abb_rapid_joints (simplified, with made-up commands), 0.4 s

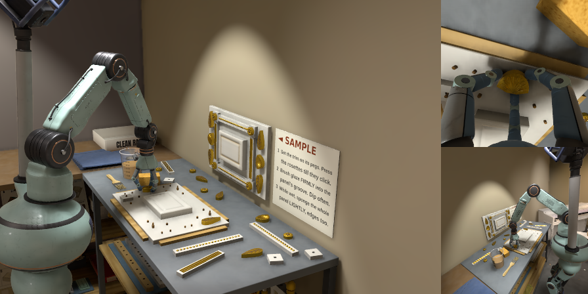R joints -29 40 108 -5 29 48, 411 238 33, 0 0 -100, 97 -25 0, 47, tips 0 -32 146, 25 14 146, -29 17 146. Torso joints 316. Base. Camera -226 -1560 755, 47 84 -27, 88 -48 1
MoveAbsJ [-29.5,39.6,108.0,-4.6,28.8,48.2], v10, fine, tool0;
g_MoveTo 47.0;
Set_thumb [0.0,-31.6,146.4];
Set_index [25.5,14.3,146.4];
Set_middle [-29.0,17.1,146.3];
Set_torso [316.4];
Set_base [0.0,0.0,0.0];

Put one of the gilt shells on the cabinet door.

MoveAbsJ [-29.5,39.0,108.1,-4.5,29.4,48.1], v10, fine, tool0;
g_MoveTo 49.8;
Set_thumb [0.0,-33.0,146.5];
Set_index [29.2,16.7,147.4];
Set_middle [-28.3,16.6,146.3];
Set_base [-0.1,-0.1,0.0];
